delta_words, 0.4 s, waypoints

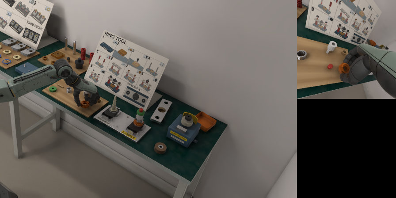R -134 1040 1276, 0 100 -1, 88 0 47, 40, tips 19 26 148, 31 85 149, 8 85 149, -13 49 71. Camera 1863, 11 60 79, 98 -18 0

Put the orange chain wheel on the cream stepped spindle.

R right 52 up 76 near 5 tipaway 1 close 15t501511498i499494499m500495498r500501497
